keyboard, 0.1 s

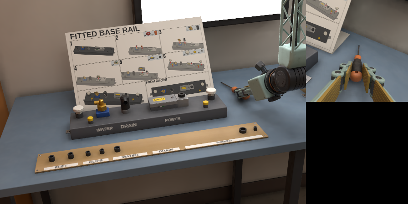R 325 642 1338, -24 51 82, 91 -17 38, 31. Base. Camera 677, -3 45 89, 100 6 0

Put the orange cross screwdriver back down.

> x9
